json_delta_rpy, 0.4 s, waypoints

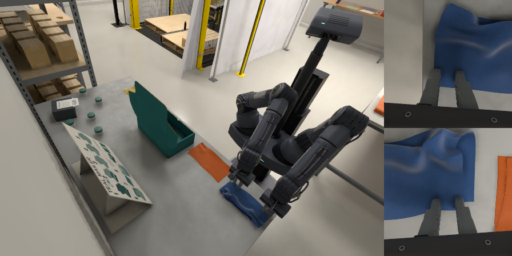R 453 80 14, 1 0 -100, 0 -100 0, 20. L 457 257 14, 0 0 -100, 0 -100 0, 20. Base. Camera 1037 265 885, -53 -49 -69, -74 67 10

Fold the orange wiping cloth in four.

{"right": {"position": {"x": -0.6, "y": 4.1, "z": -0.7}, "rotation": {"roll": -0.3, "pitch": -0.1, "yaw": 0.9}, "grip": 0.12}, "left": {"position": {"x": 0.3, "y": -3.6, "z": -0.9}, "rotation": {"roll": 0.1, "pitch": -0.1, "yaw": -0.6}, "grip": 0.12}, "base": {"forward": 0.0, "left": -0.6, "turn_left": 0.0}}
